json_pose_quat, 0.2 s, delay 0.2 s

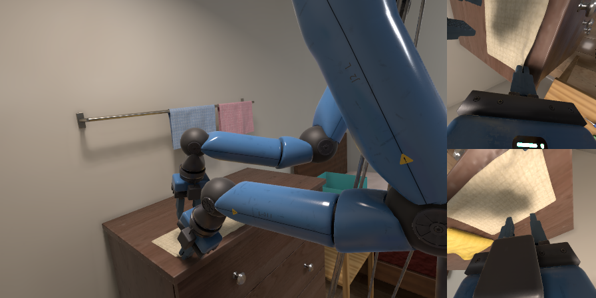R 476 157 259, 34 0 -94, 38 92 14, 36. L 386 235 211, 64 0 -77, -77 0 -64, 2. Base. Camera -98 546 558, 70 -69 -18, -71 -70 -10
{"right": {"position": [0.476, 0.157, 0.259], "rotation": [0.168, 0.202, 0.964, 0.035], "gripper": 0.036}, "left": {"position": [0.386, 0.235, 0.211], "rotation": [0.240, -0.667, 0.663, -0.240], "gripper": 0.002}, "base": [0.000, 0.000, 0.000]}

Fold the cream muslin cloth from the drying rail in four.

{"right": {"position": [0.501, 0.195, 0.252], "rotation": [0.136, 0.093, 0.986, 0.015]}, "left": {"rotation": [0.239, -0.667, 0.664, -0.240], "gripper": 0.000}}
